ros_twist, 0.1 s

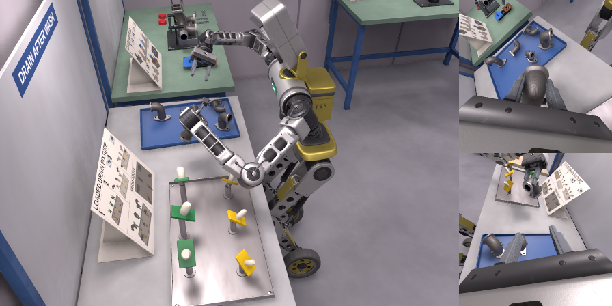R 407 -208 267, 26 84 -47, 87 0 49, 55. L 434 88 218, -13 -76 -64, -64 56 -53, 40. Base. Camera 435 1419 1176, -7 -76 -64, -99 12 -3

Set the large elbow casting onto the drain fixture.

right_twist: {linear: {x: 0.000, y: 0.000, z: 0.000}, angular: {x: 0.00, y: 0.00, z: 0.00}}
right_gripper: {position: 0.055}
left_twist: {linear: {x: 0.071, y: 0.079, z: 0.026}, angular: {x: 0.29, y: 0.36, z: 0.57}}
left_gripper: {position: 0.001}
cmd_vel: {linear: {x: 0.000, y: 0.000}, angular: {z: 0.00}}
